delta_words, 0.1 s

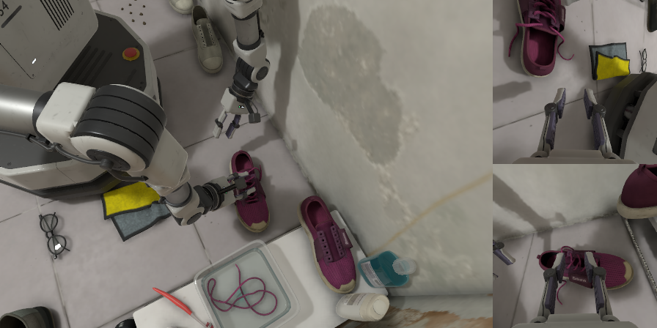R 42 805 296, 65 59 48, 42 24 -87, 34. L -24 804 455, -34 83 -44, -84 -48 -25, 32. Camera 947, 5 91 40, 100 -5 0

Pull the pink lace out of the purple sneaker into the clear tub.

R down 5 away 4 tipaway 4 cw 7 tipleft 4 L right 21 down 9 near 23 tipaway 2 cw 3 tipright 6
